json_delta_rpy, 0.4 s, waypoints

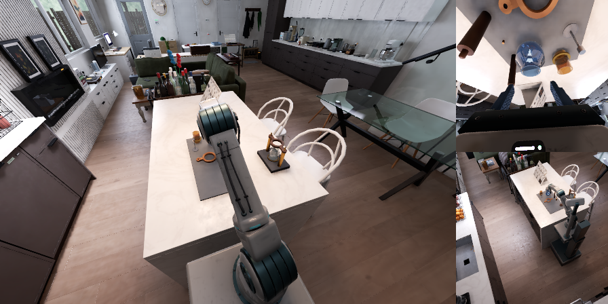R 811 -40 181, 60 -15 -78, 23 97 -1, 75. Base. Head -19 42. Camera 3 123 713, 70 -24 -67, -32 -95 0

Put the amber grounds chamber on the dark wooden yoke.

{"arm": {"position": {"x": 82.4, "y": 99.7, "z": -59.9}, "rotation": {"roll": -0.9, "pitch": -4.5, "yaw": 5.0}}}
